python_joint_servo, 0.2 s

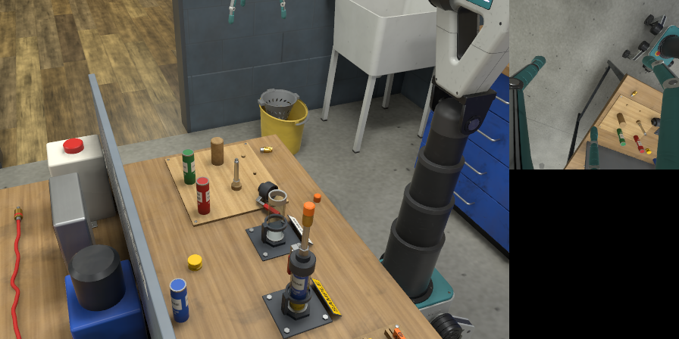R joints 43 100 -31 118 102 -98 -67, 372 -548 325, 0 0 -100, 0 100 0, 175, tips 0 -96 200, 83 48 200, -83 48 200. Torso joints 469. Base. Camera 858 822 804, -28 -75 -60, -94 33 2
arm.servo_j([0.751, 1.737, -0.534, 2.051, 1.777, -1.710, -1.177])
arm.gripper.move(0.175)
arm.move_thumb(0.000, -0.096, 0.200)
arm.move_index(0.083, 0.048, 0.200)
arm.move_middle(-0.083, 0.048, 0.200)
torso.move(0.469)
base.move(0.000, 0.000, 0.000)

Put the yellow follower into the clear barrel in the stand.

arm.servo_j([0.751, 1.730, -0.529, 2.052, 1.775, -1.716, -1.171])
arm.move_thumb(0.000, -0.093, 0.200)
arm.move_index(0.081, 0.046, 0.200)
arm.move_middle(-0.081, 0.046, 0.200)
